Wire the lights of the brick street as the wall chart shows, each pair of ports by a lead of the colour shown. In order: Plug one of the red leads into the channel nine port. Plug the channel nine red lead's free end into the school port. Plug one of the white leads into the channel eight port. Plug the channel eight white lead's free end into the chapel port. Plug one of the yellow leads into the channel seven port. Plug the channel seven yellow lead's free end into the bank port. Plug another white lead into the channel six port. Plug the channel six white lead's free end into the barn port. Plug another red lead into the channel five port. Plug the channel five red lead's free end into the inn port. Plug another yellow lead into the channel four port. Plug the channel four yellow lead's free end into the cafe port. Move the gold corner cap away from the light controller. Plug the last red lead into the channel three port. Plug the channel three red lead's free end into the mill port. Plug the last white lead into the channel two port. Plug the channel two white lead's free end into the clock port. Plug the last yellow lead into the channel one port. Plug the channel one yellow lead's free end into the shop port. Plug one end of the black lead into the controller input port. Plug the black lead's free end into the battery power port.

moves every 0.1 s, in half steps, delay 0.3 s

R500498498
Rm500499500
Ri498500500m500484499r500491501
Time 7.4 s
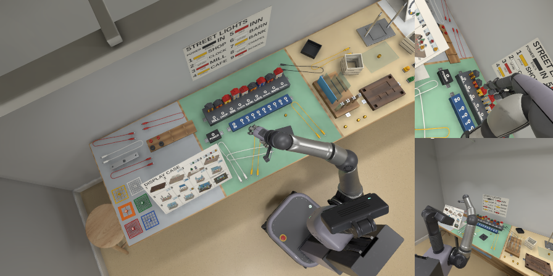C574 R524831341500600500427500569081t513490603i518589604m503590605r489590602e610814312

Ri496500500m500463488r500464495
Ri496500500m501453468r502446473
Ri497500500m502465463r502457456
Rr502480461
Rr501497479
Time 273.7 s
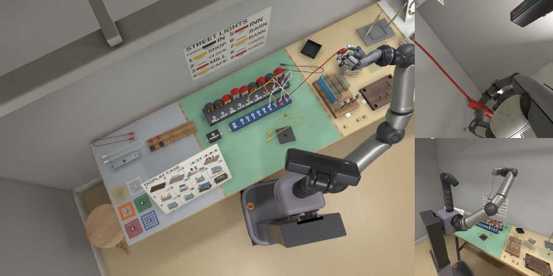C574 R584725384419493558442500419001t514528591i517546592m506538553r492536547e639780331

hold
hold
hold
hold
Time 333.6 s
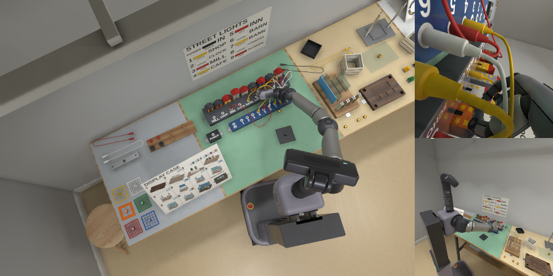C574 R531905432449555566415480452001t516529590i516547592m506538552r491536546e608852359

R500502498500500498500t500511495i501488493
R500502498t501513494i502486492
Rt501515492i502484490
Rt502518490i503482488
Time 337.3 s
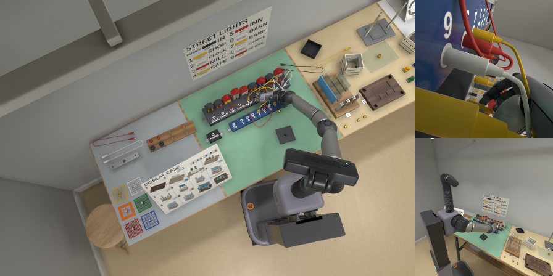C574 R530908431448555566415477453000t512529591i516547593m506538553r491536547e607855358

Rt502494500i499509499m500501506r500498507
R500494494t502493501i499510500m500500505r500499506
R502486490498500498500t501494500i499507500m500500502
R507476482496498496500t500498500i500502500m500499502
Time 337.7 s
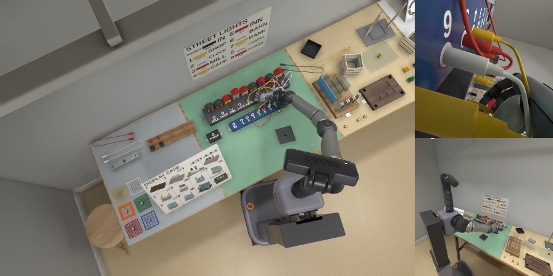C574 R530908431448554566415476453001t513529591i516548592m506537557r491535550e607855358

R513464475492498496500
R520448459484496491500i500499500
R526434447478494489500
R531422437475492487500e570398505
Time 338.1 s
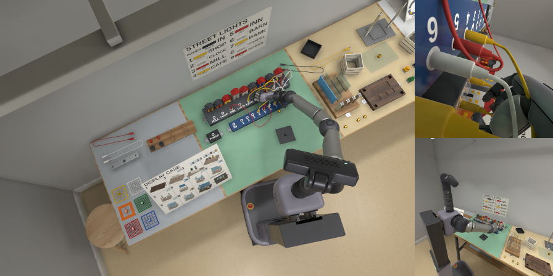C574 R531906429448556565415477453012t515522591i515557591m506537561r491534555e610854358

R531418437473492487500
R526430449476494489500
R518446463482496491500
R509468478490496494500
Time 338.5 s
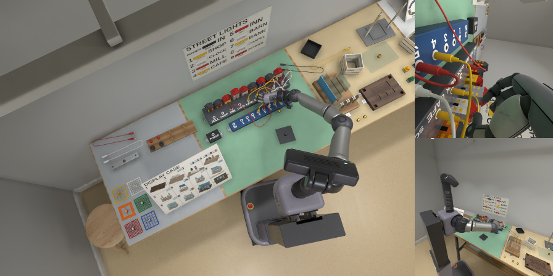C574 R536895421450566556415477452011t514523591i514556591m506536562r491534556e621843359

hold
R500494496
hold
hold
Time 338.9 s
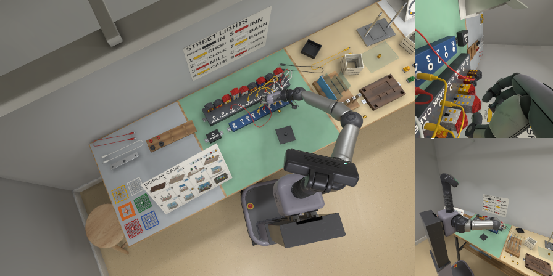C574 R539887415452573549415476453011t514523591i514556591m506536562r491534556e627830359

R506506494500500498500t499496500i499504500
R519518489500498492500
R539540480499496486500
R559560471499496478500i500501500
R576578461497494472500
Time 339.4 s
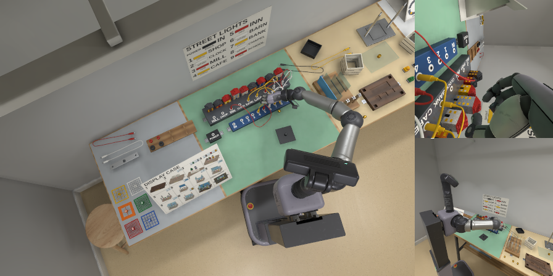C574 R539887415453574548415477452012t514522591i514557591m506536562r491534556e627829359

R584588458497494470500
R582586458497494470500
R576578463499496474500
R561562471499498482500
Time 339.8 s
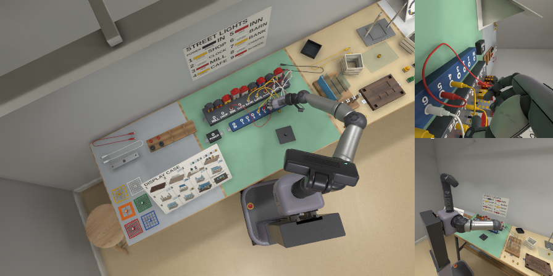C574 R548896411460578547414486451017t514519591i514560591m506536562r491534556e630829357

R547548476499500488500
R531532483
R519520489
hold
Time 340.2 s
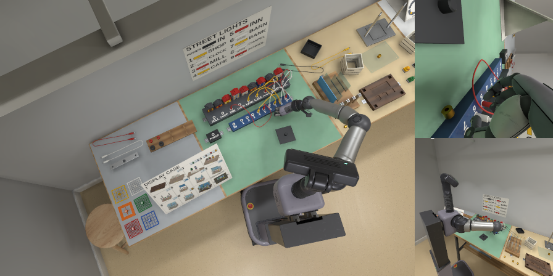C574 R562911405471584545414498448017t513519591i514560591m506536562r491534556e634829355

R504502496
hold
hold
hold
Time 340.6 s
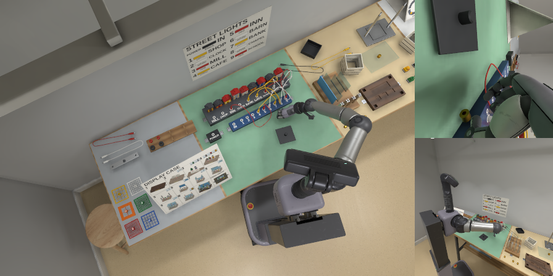C574 R566915403473585545414500449017t513519591i514560591m506536562r491534556e636831354

R496502502502498500500
R494508508502496500500
R489516514502494500500
R487524519502494502500
R485528521502494502500
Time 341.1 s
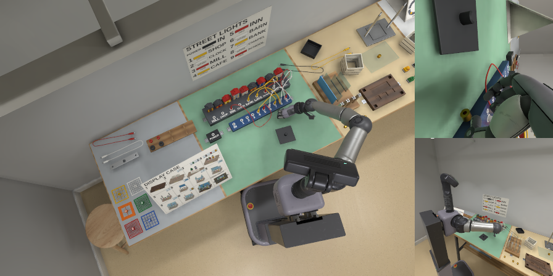C574 R566915403472585545414500448017t513519591i514560591m506536562r491534556e636831354

R485530521502494502500
R489528516502494500500
R492524510
R496518506
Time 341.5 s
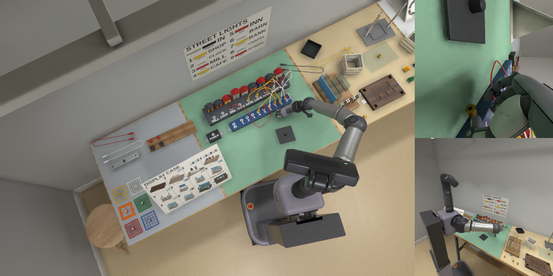C574 R564919406470584545416499445017t513519591i514560591m506536562r491534556e632835356

R498512502
R498506500
hold
hold
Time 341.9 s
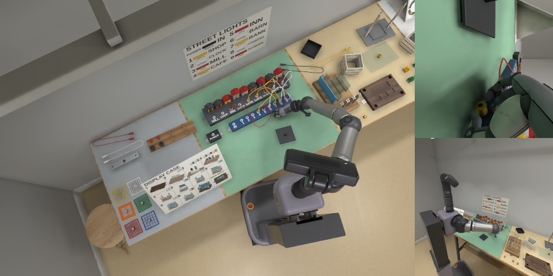C574 R563923408469584545418500443017t513519591i514560591m506536562r491534556e628839357

Rt501504500i500496500
Rt501505500i500495500
hold
Ri501495500
Ri501495500
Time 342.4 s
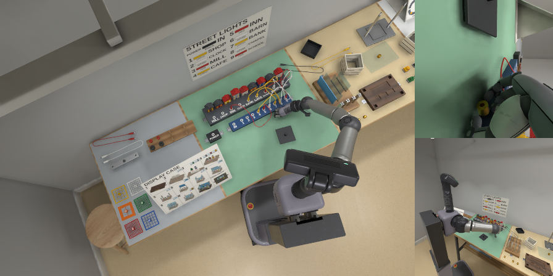C574 R563923409469584545418500443017t513519591i514560591m506536562r491534556e628840357

Rt501502500
Rt501503500i501495500
Ri500495500
Rt500503500
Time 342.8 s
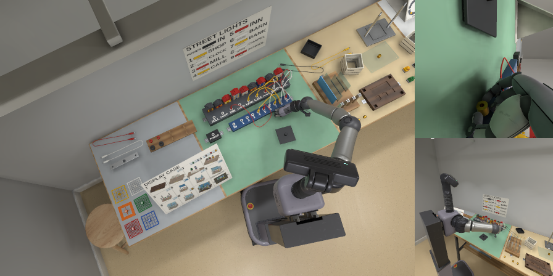C574 R563923408469584545418500443009t514523591i515554591m506536562r491534556e628840357

Rt500500499i500499499
Rt501503498i501497498m500500499r500500499
Rt501506497i501494497m500500497r500500497
Rt501507497i501493497
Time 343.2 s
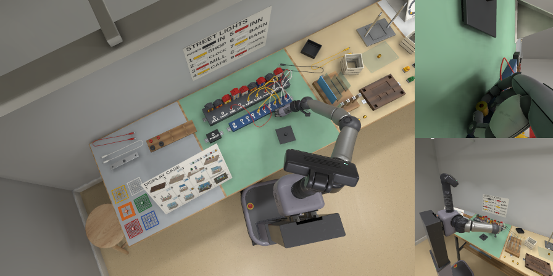C574 R563923408469584545418500443006t514525591i515550592m506536562r491534556e628839357

Ri501492497m500500497
Rt501507498m500500497r500500498
R502496498r500500498
R502492496m500500497r500500498
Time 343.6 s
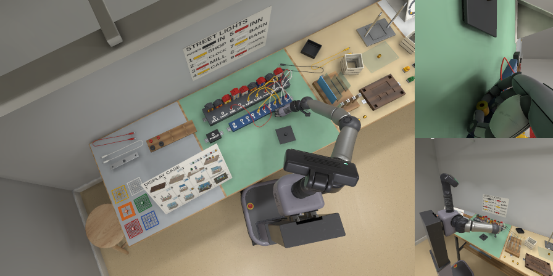C574 R563923408469584545418500443004t515526590i515550591m506536560r491534553e628840357

R502484492r500500498
R502476490t500505498i501494497m500500498r500501498
R502476490t500503499i501496498m500501498r500501498
R502480492
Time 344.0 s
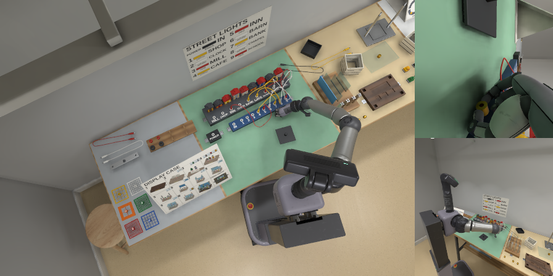C574 R563923408469584545418500443004t515527590i515549591m506537556r491534551e628839357

R500488494m500501500
hold
hold
hold
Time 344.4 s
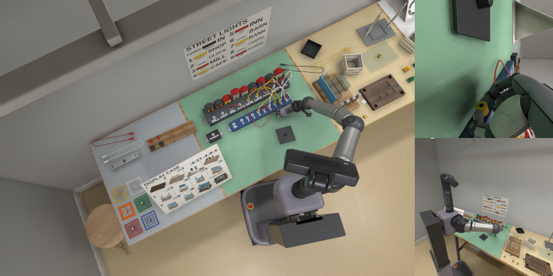C574 R564920407469584545418500443005t515526590i515549592m506537554r491535549e631837356

R504498492
R509498486500502500500
R519498479500510500500
R525498475500522500500
R529498477500540500500
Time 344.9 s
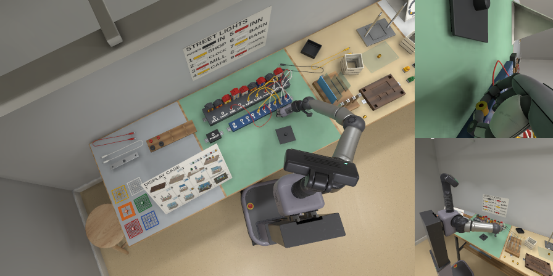C574 R564919407469584545418500443005t515526590i515549592m506538554r491535548e631836356

R529498479498556498500
R529500483496570500500
R529500487496576500500
R529500487498578500500t500503499
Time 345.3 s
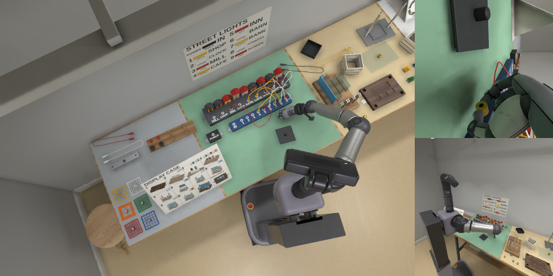C574 R568919404474584548412500453005t515526590i515549592m506538554r491535548e637834353

R529500489498576500500t500504499
R527502489498572500500t500505498i501495497m500500499r500501499e508492494
R524506491498564500500t500506498i501494497e504504496
R518512493498546498500t501505498i501495497r500501499e502510498
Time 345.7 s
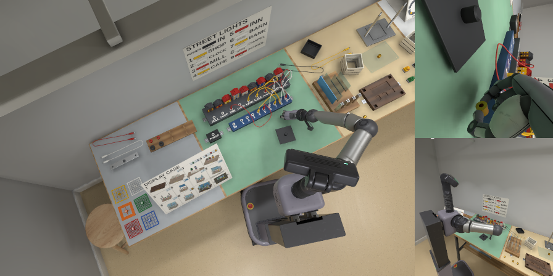C574 R574919402495585553400500492005t515526590i515549592m506538554r491535548e642830350

R510516494498528498500t500503499i500496498
R504516498
R500512500500506500500t500502499i500497498m500500501r500499501
Rt500501500i500499500m500500501r500499500
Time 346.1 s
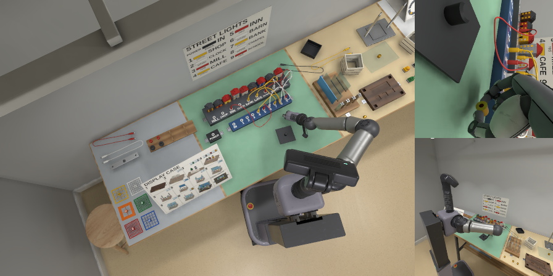C574 R578920400514586550404500529005t514526590i516549591m506538553r491536548e642830349

Rt500499500i500501500m500500499r500501500
Rt500498500i500502500m500500499r500501500
Rt500497500i500503500
Rt500496500i500504500
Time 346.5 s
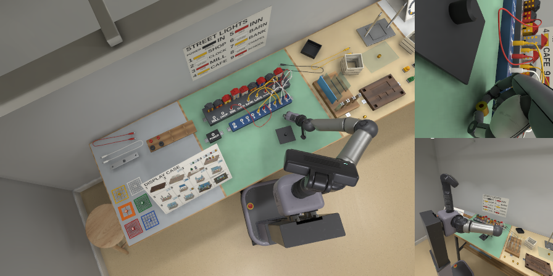C574 R579923400518586548406500534006t514526590i515549591m506538554r491536548e642832350

Rt500494500i499508500m500499504r500498503
Rt500496500m500500505r500498505
Rt500498500m500500505r500498506
Rm499500505
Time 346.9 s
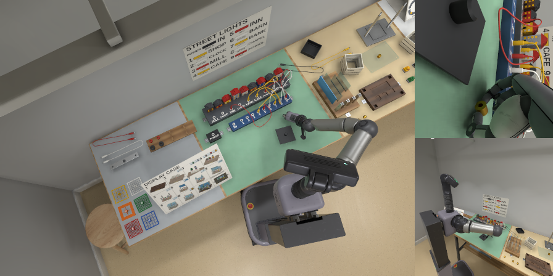C574 R579923400518586548406500534010t514522591i515553592m506538553r491537548e642832350

Rr500499503
Rm500499503
hold
R498498498492500504500m500500501
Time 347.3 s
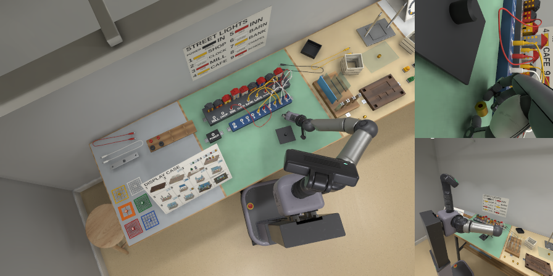C574 R579923400518586548406500534017t514519590i514559592m506537558r491534553e642832350

R500500498480500507500
R500500500461500514500
R500500502443500521500
R500498502431500527500
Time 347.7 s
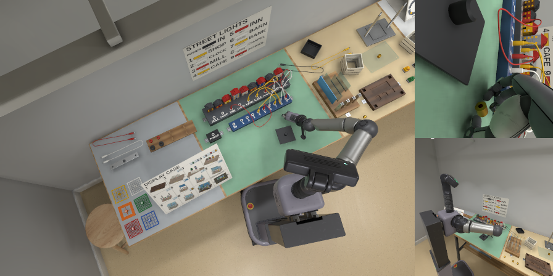C574 R579923400517587546406500534017t514519590i514559592m505536562r491533555e642832350

R502498504425500529500
R504498506423500528500i500501501
R504498506421500528500
R504498506423500528500
